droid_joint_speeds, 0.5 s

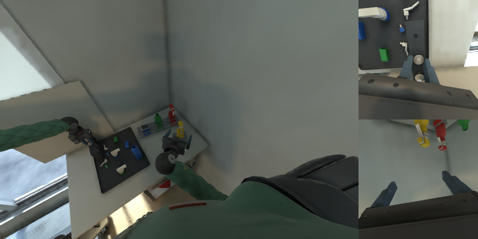R joints -7 13 -43 140 -63 -96 54, 491 -130 348, 77 -52 -36, 56 83 0, 110. L joints 81 59 -115 93 83 -58 37, 740 470 150, 0 0 -100, 0 100 0, 27. Torso joints 944. Base. Camera 136 -17 900, 63 -19 -75, -29 -96 1

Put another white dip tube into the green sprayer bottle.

[0.00, 0.00, 0.00, 0.00, 0.00, 0.00, 0.00, 0.00, 0.00, 0.00, 0.00, 0.00, 0.01, 0.00, -0.01, 0.92, 0.000, 0.000, 0.000, 0.000]
